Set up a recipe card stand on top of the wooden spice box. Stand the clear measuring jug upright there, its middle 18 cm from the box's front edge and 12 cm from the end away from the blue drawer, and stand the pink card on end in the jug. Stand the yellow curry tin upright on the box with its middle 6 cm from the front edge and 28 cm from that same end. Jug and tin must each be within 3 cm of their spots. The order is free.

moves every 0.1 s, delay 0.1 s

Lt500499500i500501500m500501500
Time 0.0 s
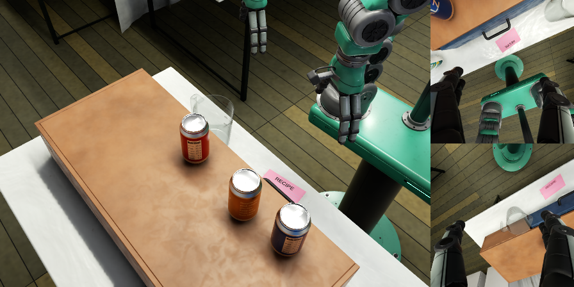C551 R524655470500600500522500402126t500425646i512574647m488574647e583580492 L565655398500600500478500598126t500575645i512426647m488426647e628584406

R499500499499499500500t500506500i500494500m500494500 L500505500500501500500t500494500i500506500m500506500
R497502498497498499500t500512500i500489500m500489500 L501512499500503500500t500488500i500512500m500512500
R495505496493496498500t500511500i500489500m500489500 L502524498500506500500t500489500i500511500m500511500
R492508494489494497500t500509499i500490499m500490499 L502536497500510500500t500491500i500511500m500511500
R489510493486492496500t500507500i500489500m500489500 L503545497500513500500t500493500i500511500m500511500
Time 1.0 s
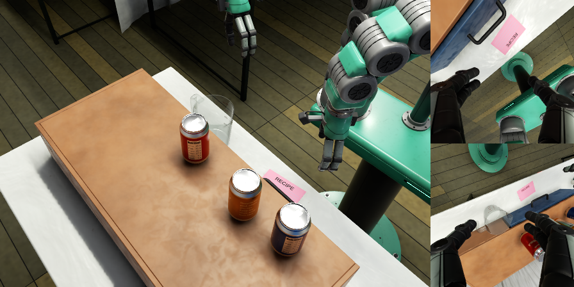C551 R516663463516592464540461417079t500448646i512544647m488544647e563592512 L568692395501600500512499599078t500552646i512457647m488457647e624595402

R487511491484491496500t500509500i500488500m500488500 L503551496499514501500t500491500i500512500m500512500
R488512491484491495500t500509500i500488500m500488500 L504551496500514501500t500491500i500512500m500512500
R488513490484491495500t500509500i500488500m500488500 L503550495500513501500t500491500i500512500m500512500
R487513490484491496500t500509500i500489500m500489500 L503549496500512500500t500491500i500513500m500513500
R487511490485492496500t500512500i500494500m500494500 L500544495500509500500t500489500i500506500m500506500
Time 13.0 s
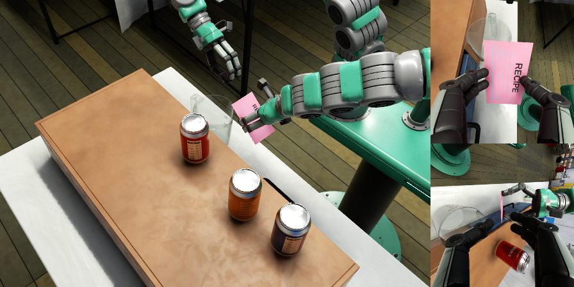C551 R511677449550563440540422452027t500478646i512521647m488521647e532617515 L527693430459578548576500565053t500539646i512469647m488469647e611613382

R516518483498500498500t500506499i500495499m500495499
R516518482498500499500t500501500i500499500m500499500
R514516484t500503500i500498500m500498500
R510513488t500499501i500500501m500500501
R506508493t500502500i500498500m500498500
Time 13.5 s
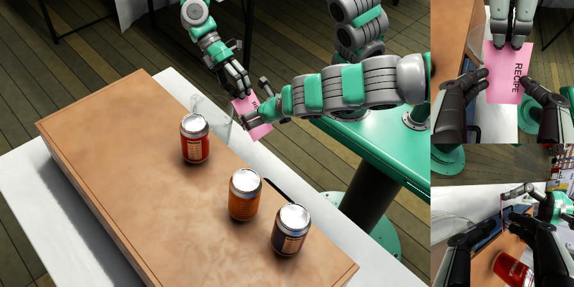C551 R518686441551560439539420454019t500482645i512518646m488518646e533622515 L527692430459577549577500564053t500539646i512469647m488469647e611613381

R503504497t500499500i500500501m500500501
R501501499i500501500m500501500
Ri500501500m500501500
Rt500504500i500494500m500494500
Ri500495500m500495500
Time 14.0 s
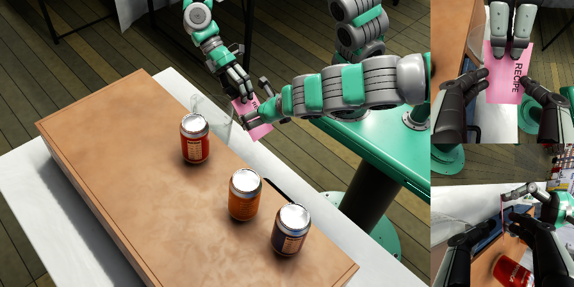C551 R519687440551560439539420454018t500482645i512517647m488517647e533623515 L527692430459577549577500564053t500539646i512469647m488469647e611613381

Rt500504500i500494500m500494500
Rt500504501i500494500m500494500
Rt500504500i500494500m500494500
Rt500505500i500494500m500494500
Rt500506500i500494500m500494500
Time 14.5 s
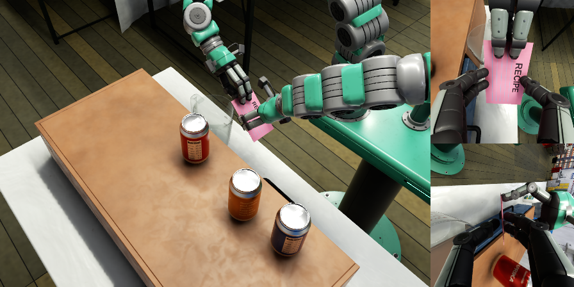C551 R519687440551560439539420454003t500489646i512509647m488508647e533623515 L527692430459577549577500564053t500539646i512469647m488469647e611613381

Rt500505500i500498500
Rt500501500i500498499m500498499
Rt500504497i500495497m500496497
Rt500506496i500493496m500493496
Ri500494497m500494497
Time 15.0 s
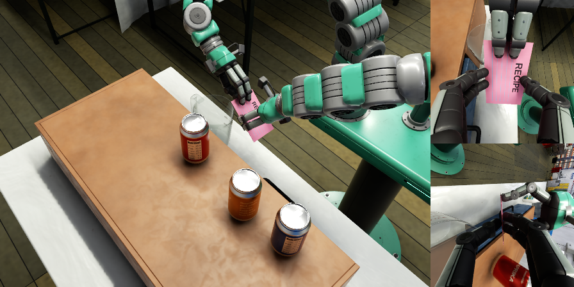C551 R519687440551560439539420454000t500491645i512507647m488506647e533623515 L527692430459577549577500564053t500539646i512469647m488469647e611613381

R500500500 L500500500
Lt500495499i500503499m500504499
Lt500502500i500494500m500495500
Rm500495498 L499501500t500509500i500484500m500484500
L499501501t500512500i500481500m500481500
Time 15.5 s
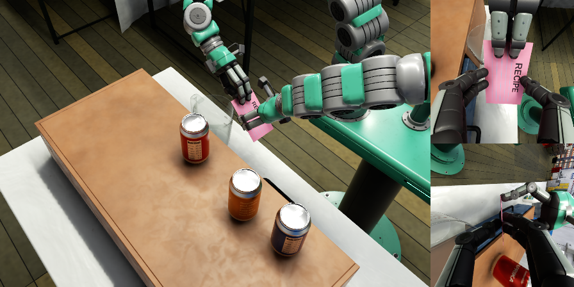C551 R519687440551560439539420454000t500491645i512507646m488506646e533623515 L526692430459577549577500564061t500542646i512464647m488464647e611613381

R499498502 L501498499t500510500
R496495505 L505492495
R493490507501500501500 L508485489
R490485509503500503500 L510479485498502500500
R489481508507499506500 L508478482494504499500t500504500i500495500m500495500
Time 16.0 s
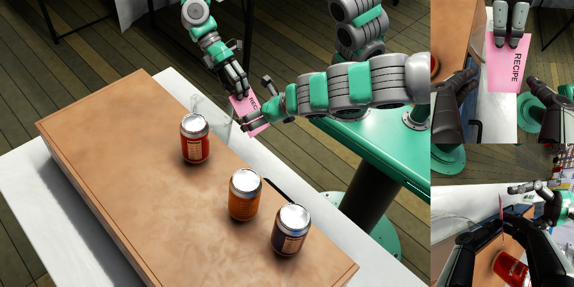C551 R517683443550563440541422452000t500491645i512507646m488506646e534620515 L529687426459577548577501564084t500551646i512450647m488450647e615610379

R490481504510499509500 L504483480490507498500t500508500i500492500m500492500
R492482499512499510500 L499488479487509497500
R493482498513499511500 L496490479485510497500
R493483497513499512500 L496492480484511497500
R494483497513499512500 L495492480484511498500
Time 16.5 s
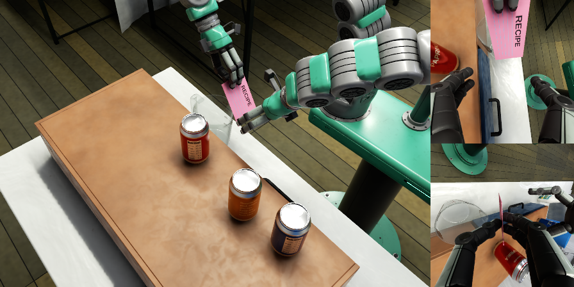C551 R512673444537582457554443438000t500491645i512507646m488506646e541603503 L529680415469588535586511549099t500559646i512442647m488442647e612603385

R493483498514499512500 L495493480484511497500
R492484498514499512500 L495492479483511497500
R490488499513499512500 L495492480483511497500
R487492501513499512500 L494491480483511498500
R484497503513499512500 L495494480484511497500
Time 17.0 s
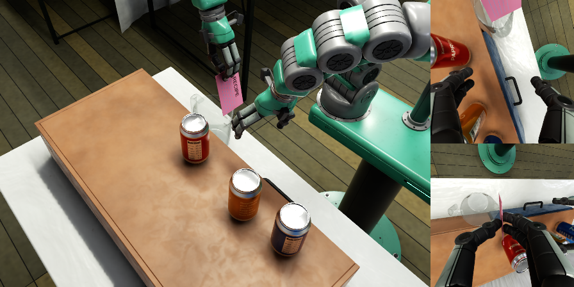C551 R506667444518596480565473429000t500491645i512507646m488506646e549591487 L527676403478597512595518526100t500559646i512442647m488442647e605600395

R483502504512499511500 L495493480484511498500
R486505504510499509500 L496492479483511498500
R491507503507500506500 L496492480483511497500
R494506501504500503500 L495493479483510497500
R497504501501500502500 L495493480483511498500
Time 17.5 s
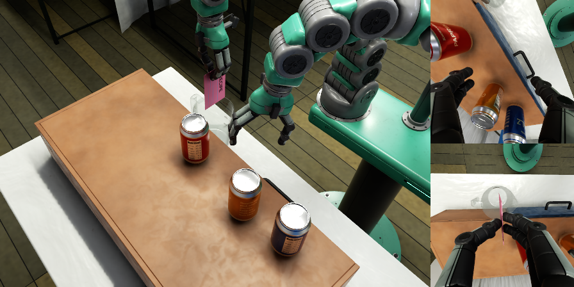C551 R500669446505600496568494427000t500491645i512507646m488506646e552589477 L524671390483597484598517499100t500559646i512442647m488442647e600600404

R499503500 L496493480484511498500
L496493480484511497500
L495493479483511497500
L496493479483511498500
L496493480484510498500
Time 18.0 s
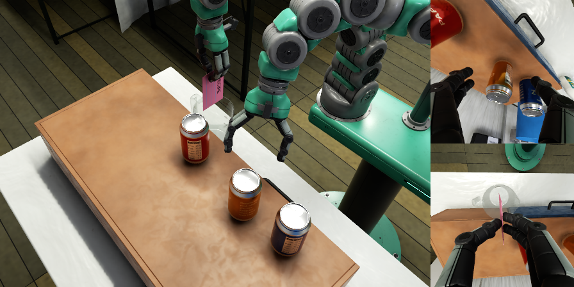C551 R499670446504600495568494427000t500491645i512507646m488506646e552590477 L522668380482591462597510476100t500559646i512442647m488442647e598601411

L496493481485510498500
L496494484487509498500
L498496489490506499500
L499499493494503499500
hold
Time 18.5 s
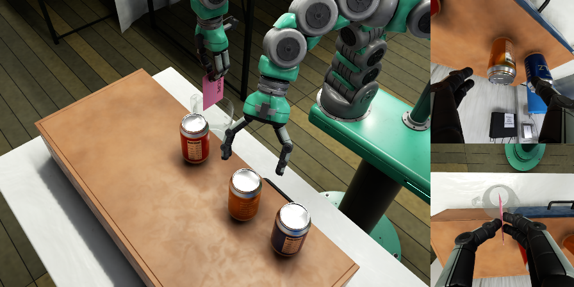C551 R499670446504600495568494427000t500491645i512507646m488506646e552590477 L521665372479582447593500463100t500559646i512442647m488442647e598602415

hold
hold
R501510500500500499500
R501522500499500499500 L500500500
R501534500498500498500
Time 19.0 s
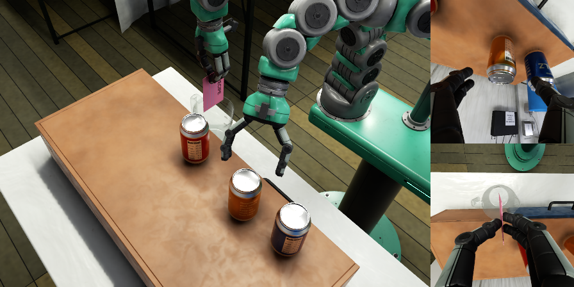C551 R500674446505600495568493427000t500491645i512507646m488506646e551591478 L521665372479582447593500463100t500559646i512442647m488442647e598602415

R501541500498500498500
R502543500498500498500
R502543500497500498500e487517503
R501539500497500497500
R500537500497500497500
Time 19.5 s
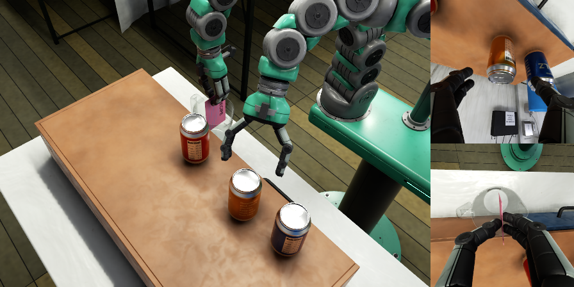C551 R500696446510599490568486427000t500491645i512507646m488506646e544600480 L521665372478582447593500463100t500559646i512442647m488442647e598602415

R501531500
R500525500498500500500
R501516499
R501510500
R500504500500500500500
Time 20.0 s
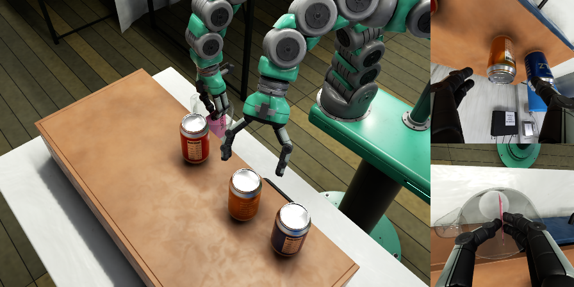C551 R501708446511599488567483428000t500491645i512507646m488506646e539606481 L521665372478582447593500463100t500559646i512442647m488442647e598602415

hold
hold
R500500500t500503499i500498499m500497499
Rt500499500i500499500m500499500
Ri500501500m500501500
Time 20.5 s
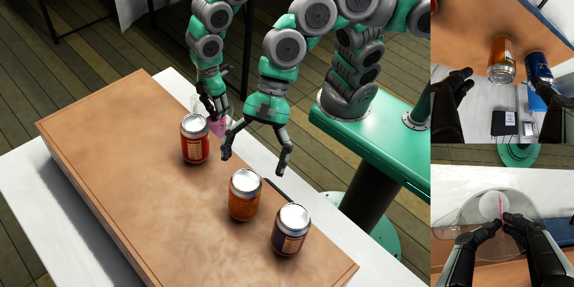C551 R501708446512599488567483428000t500490645i512507647m488507647e539606481 L521665372478582447593500463100t500559646i512442647m488442647e598602415

Rt500499500i500502500m500502500
Rt500498500i500503500m500503500
Rt500497500i500503500m500503500
Rt500496500i500505500m500506500
hold
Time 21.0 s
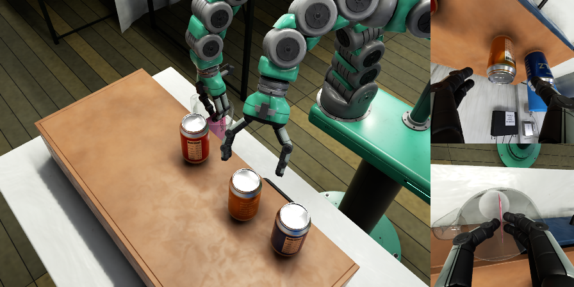C551 R501708446512599488567483428008t500486645i512512647m488512647e539606481 L521665372478582447593500463100t500559646i512442647m488442647e598602415

hold
Ri500502500
R501500499498500499500
R502499497495500496500
R503497496492500493500
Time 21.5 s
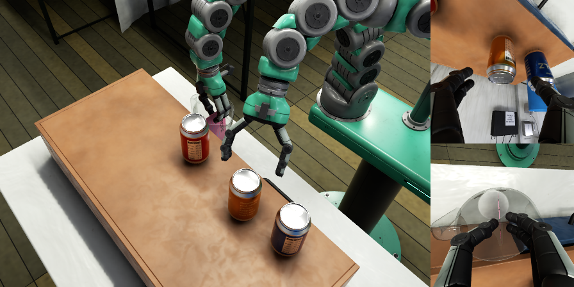C551 R501708445514598485567479429012t500485645i512514647m488514647e538607484 L521665372478582447593500463100t500559646i512442647m488442647e598602415

R504496494489500490500
R506494493489500489500
R505491493490500490500
R505486494493500494500
R504480496499500499500
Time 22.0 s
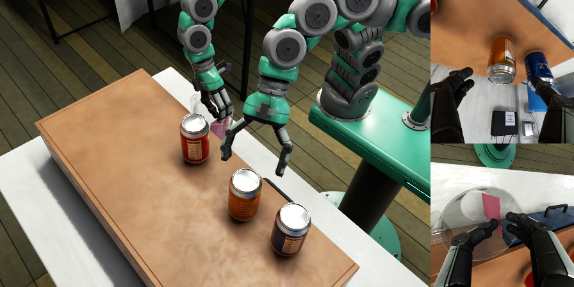C551 R504703441529590468562457434012t500485645i512514647m488514647e532612493 L521665372478582447593500463100t500559646i512442647m488442647e598602415

R501476498503500503500
R500478500505500504500
R500484502504499505500t500494500i500505500m500505500
R500492503501498505500t500489500i500511500m500511500
R500497506497495507500t500484500i500516500m500516500
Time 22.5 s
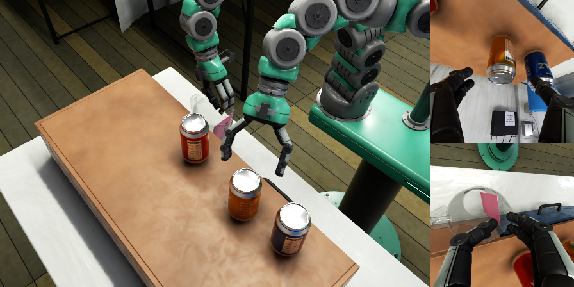C551 R504694442522594473566466433021t500480645i512518647m488519647e539604490 L521665372479582447593500463100t500559646i512442647m488442647e598602415

R499499510495492509500t500483500i500518500m500518500
R499499513493490512500t500482500i500519500m500519500
R500499514493489514500t500482500i500519500m500519500
R500498515493489515500t500482500i500519500m500519500
R499499514492489515500t500482500i500518500m500518500
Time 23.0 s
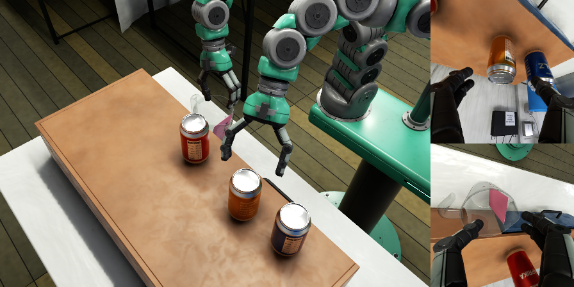C551 R504694449505593464584477452082t500450646i512549647m488549647e548605505 L521665372479582447593500463100t500559646i512442647m488442647e598602415

R500498514492489514500t500484500i500518499m500518499
R499497515493489514500t500482499i500516499m500518499
R500500515493489514500t500485500i500515499m500516499
R499499514493490514500i500511500m500510500
R499498512494491512500t500496501m500505500
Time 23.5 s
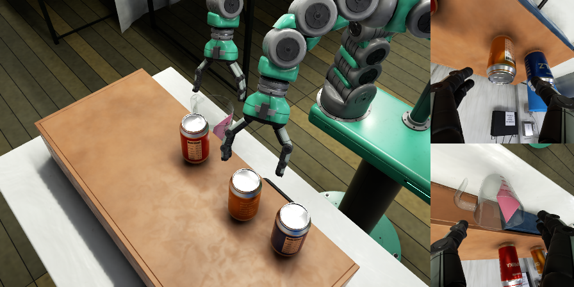C551 R503693455491588453595493470126t500428646i512572646m488573646e559612523 L521665372479582447593500463100t500559646i512442647m488442647e598602415

R499499508496494508500t500497499e510510517
R500500504498496504500t500498499e505505508
Re502501503
Rt500499500
hold
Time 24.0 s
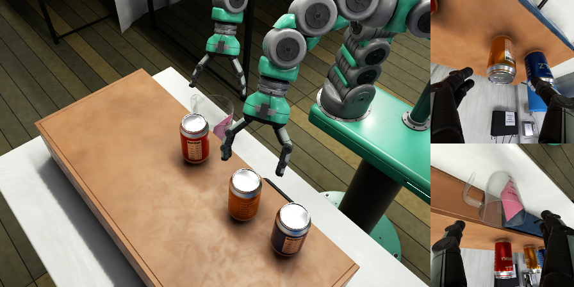C551 R503693457487585449597500476126t500425645i512574647m488574647e562615528 L521665372478582447593500463100t500559646i512442647m488442647e598602415

hold
R499506497500502500500
R499513492499503500500
R498520488500503500500
R496525485500502500500
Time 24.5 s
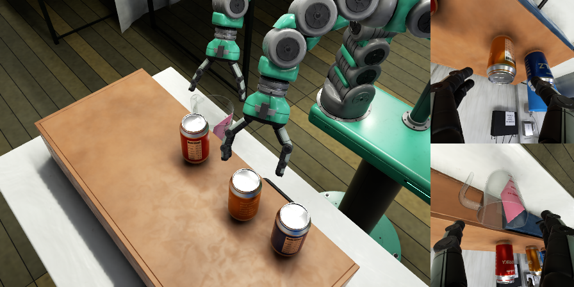C551 R502698454486585449596500473126t500425645i512574647m488574647e560616526 L521665372478582447593500463100t500559646i512442647m488442647e598602415

R496526484
R497523485
R497517489
R498512494
R499505497
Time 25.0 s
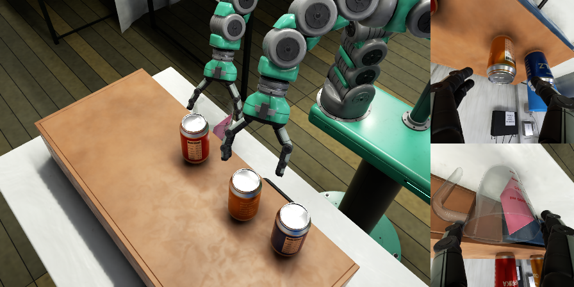C551 R501708448486585449596500473126t500425645i512574647m488574647e553620521 L521665372478582447593500463100t500559646i512442647m488442647e598602415

hold
hold
R500500500t500503500i500497500m500497500
Rt500509500i500492500m500491500
Rt500512500i500489500m500488500
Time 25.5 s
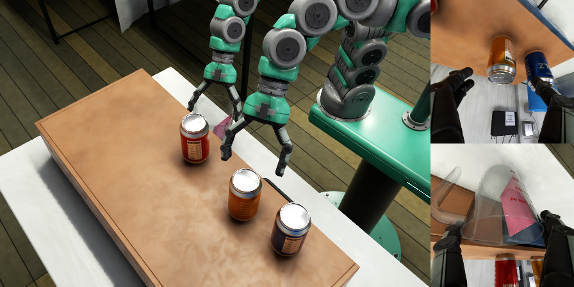C551 R500709448485585449596500472120t500431646i512568647m488568647e553620521 L521665372478582447593500463100t500559646i512442647m488442647e598602415

Rt500511500i500489500m500489500
Rt500498500i500489499m500502499
Rt500498501i500501500m500498501
Rt500505502i500499501m500494501
Rt500514503i500495502m500489502
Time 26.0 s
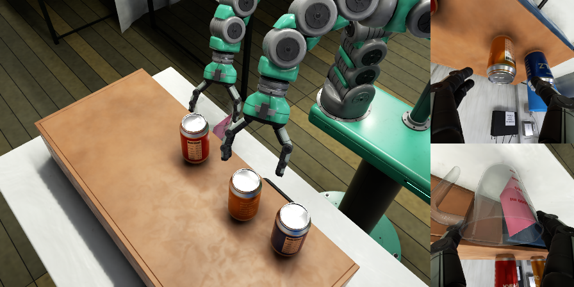C551 R500709448485585449596500473115t500433646i512563647m488565646e553620521 L521665372478582447593500463100t500559646i512442647m488442647e598602415

Rt500515503i500491502m500489502
R500499500t500514502i500489501m500487502
R500496500t500512502m500486502
R501490502i500489502
R503484503
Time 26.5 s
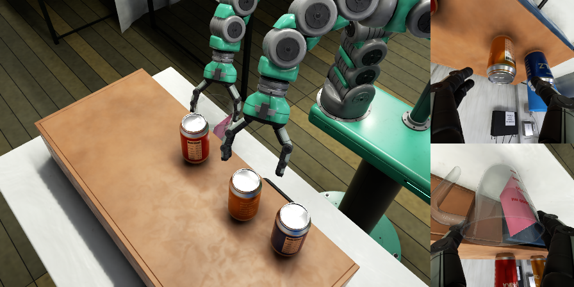C551 R501707448486585449596500473111t500435646i512563647m488565646e553619521 L521665372479582447593500463100t500559646i512442647m488442647e598602415

R504483503
R503486503
R502492502
hold
hold
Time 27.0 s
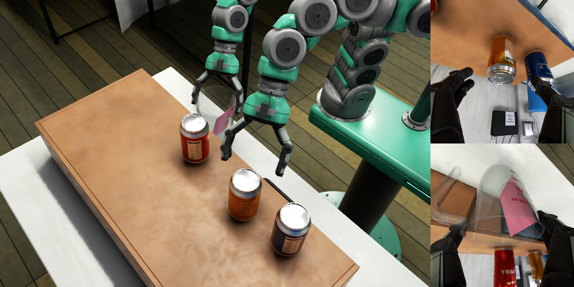C551 R502701449485585449596500473111t500435646i512563647m488565646e557617522 L521665372479582447593500463100t500559646i512442647m488442647e598602415

hold
R500493500
R501485501
R502473502
R503462502
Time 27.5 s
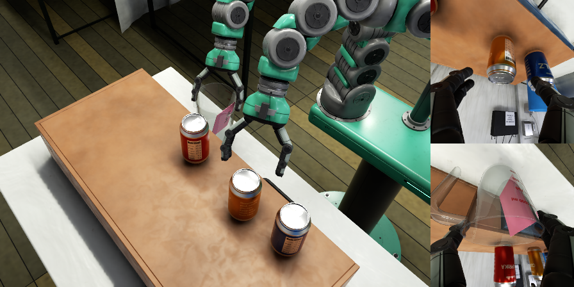C551 R502695449485585449596500472111t500435646i512563647m488565646e559614523 L521665372479582447593500463100t500559646i512442647m488442647e598602415

R504456502e515479499
R503454503e514478498
R504453503e513478498
R500454502
R492463499500501500500
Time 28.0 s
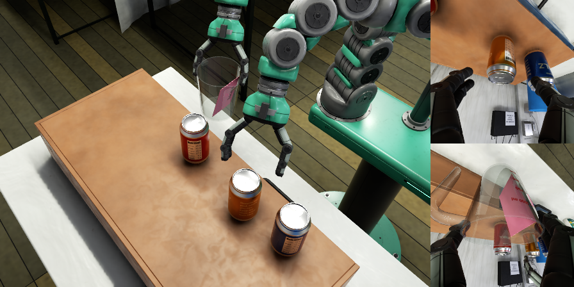C551 R504671451485585449596500472111t500435646i512563647m488565646e566603522 L521665372479582447593500463100t500559646i512442647m488442647e598602415

R482473498500502500500
R469485495500503500500
R459494493500503500500
R455500491500503500500
R452501492500504501500
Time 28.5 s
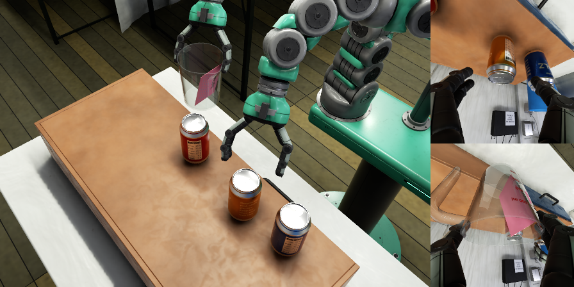C551 R485663448484585450595499468111t500435646i512563647m488565646e554601514 L521665372478582447593500463100t500559646i512442647m488442647e598602415

R452501492500504501500
R452502492500504501500
R452501492500504501500
R453502491500504501500
R452501491500504502500
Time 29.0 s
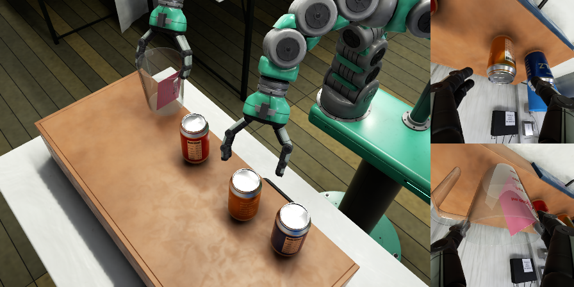C551 R462663444481585450593499463111t500435646i512563647m488565646e535605499 L521665372478582447593500463100t500559646i512442647m488442647e598602415

R453502492501504501500
R458502493501504501500
R463501494500504501500
R466501495500504501500e473516473
R465503495e471517478 L500500500
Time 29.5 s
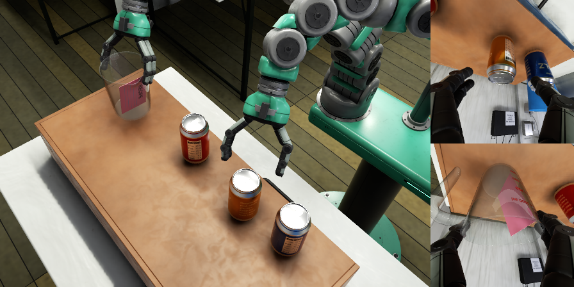C551 R441663440478585452590499457111t500435646i512563647m488565646e518613480 L521665372478582447593500463100t500559646i512442647m488442647e598602415

R467506495500503501500e470518484
R475510496e479512494
R486513498e490503504
R494514499e498499506
R498510500
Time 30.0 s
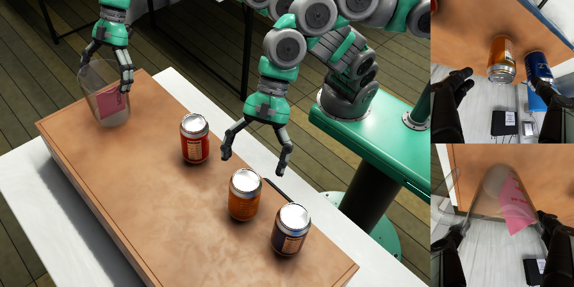C551 R430669438476585453589500455111t500435646i512563647m488565646e509619477 L521665372478582447593500463100t500559646i512442647m488442647e598602415

R501506500
R501504500
hold
hold
hold
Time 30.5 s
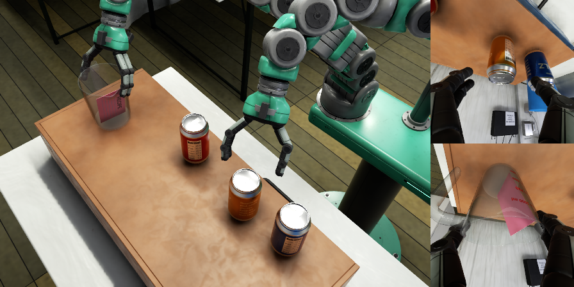C551 R430671439476585452589500455111t500435646i512563647m488565646e509619478 L521665372478582447593500463100t500559646i512442647m488442647e598602415

R500500500t500505501i500494501m500493501
R500499501t500499500i500500501m500500501
Ri500501500m500501500
R500498501t500499500i500502500m500501500
Rt500499500i500502500m500502500
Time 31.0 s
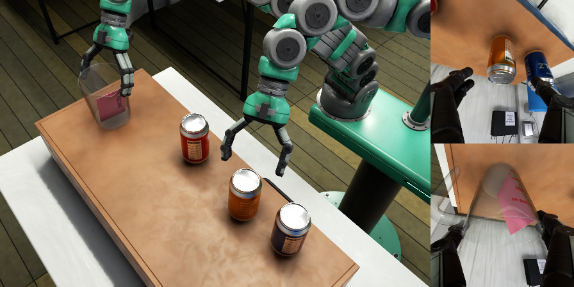C551 R430671439476585452589500455116t500433645i512565647m488567646e509619478 L521665372478582447593500463100t500559646i512442647m488442647e598602415

R501497501t500498500i500503500m500502500
R503492504t500495501i500508500m500507500
R504486508
R506480512t500494500
R508475515i500501500m500500501e504488509
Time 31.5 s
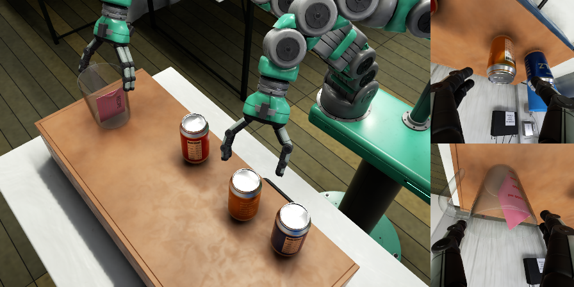C551 R432665442476585452589500455126t500427646i512573647m488575646e511616480 L521665372479582447593500463100t500559646i512442647m488442647e598602415

R506471521500501500500t500498500e504485515
R504471527500502500500e502486519
R500474532500503500500t500501500e498490523
R497477537500503500500e494494526
R494481539500504499500e490501528
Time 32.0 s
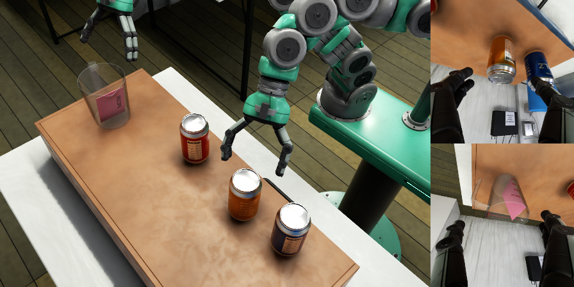C551 R433650457473585454587501451126t500425646i512574647m488574647e511610490 L521665372478582447593500463100t500559646i512442647m488442647e598602415

R494485536500504499500e487507526
R495488527499503500500e489508522
R498492517e493506516
R499497508500501500500e496504509 L500500500
hold
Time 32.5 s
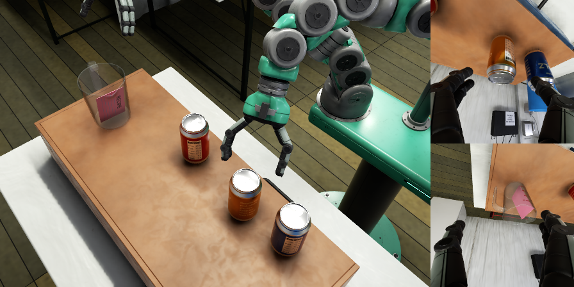C551 R431645469472585455585500447126t500425646i512574647m488574647e507613500 L521665372478582447593500463100t500559646i512442647m488442647e598602415

R500500500
hold
hold
hold
L498504497
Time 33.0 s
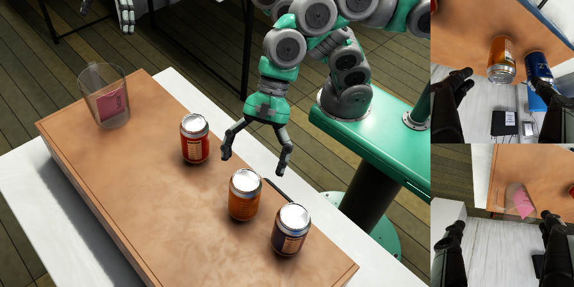C551 R431645469472585455585500447126t500425646i512574647m488574647e507612500 L521665372478582447593500463100t500559646i512442647m488442647e598602415

L496509493
L495516489
L494519487t500496500i500502500m500502500
L495520486t500494500i500505500m500505500
L495517488
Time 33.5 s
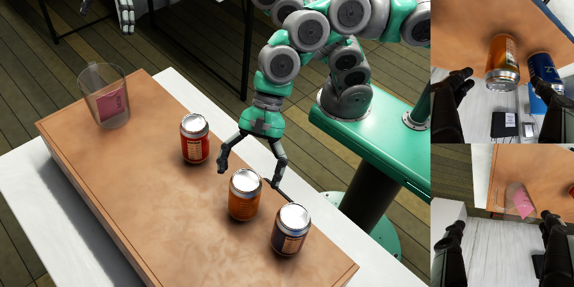C551 R431645469472585455585500447126t500425646i512574647m488574647e507612500 L518674366479582447593500463093t500555646i512445647m488445647e595606411

L496512491i500504500m500504500
L498508494
L500504497t500502500
L500502499t500501500i500502500m500502500
Lt500494500i500506500m500506500
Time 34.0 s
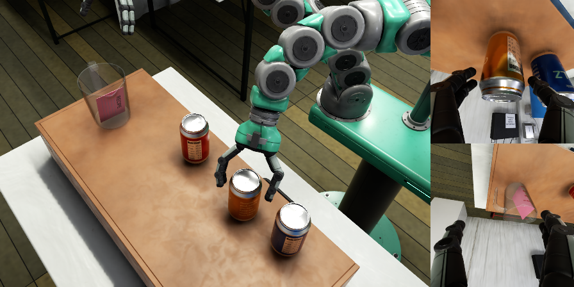C551 R431645469472585455585500447126t500425646i512574647m488574647e507612500 L517677364478582447593500463089t500555646i512449647m488449647e593607409

Lt500496500i500504500m500505500
Lt500492500i500508500m500509500
Lt500491500i500512500m500512500
Lt500491500i500512500m500512500
Lt500493500i500512500m500512500
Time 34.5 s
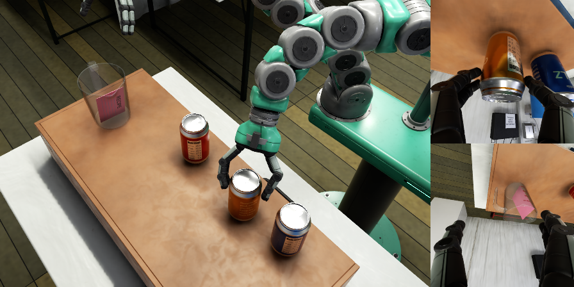C551 R431645469472585455585500447126t500425646i512574647m488574647e507612500 L517677364478582447593500463065t500544646i512461647m488462647e593607409

Lt500505500i500501500m500501500
Lt500499500i500502500m500502500
Lt500492499i500505499m500505499
Lt500488499i500510499m500509499
Li500510498m500510498
